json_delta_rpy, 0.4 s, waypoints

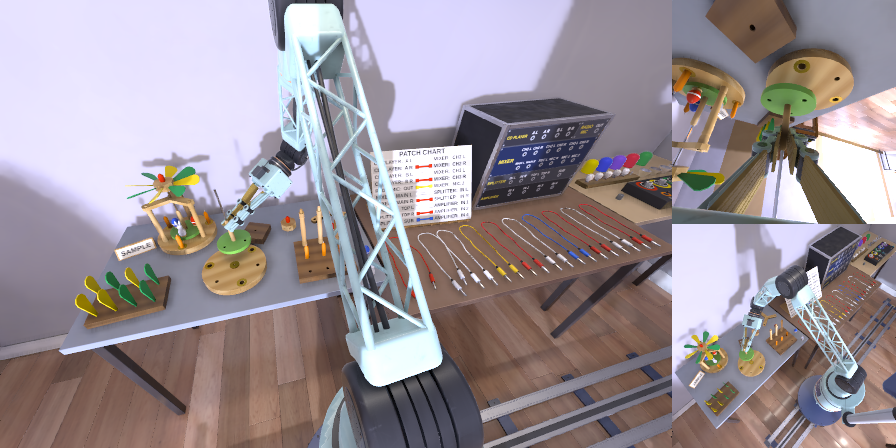R 729 -167 163, 14 84 -52, -98 18 2, 12. Base. Camera 33 143 722, 48 -60 -64, -78 -62 0

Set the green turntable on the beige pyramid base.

{"arm": {"position": {"x": -41.2, "y": 42.6, "z": -15.5}, "rotation": {"roll": 1.1, "pitch": -1.3, "yaw": 8.9}, "grip": 0.04}, "base": {"forward": -0.1, "left": -0.1, "turn_left": 0.0}}
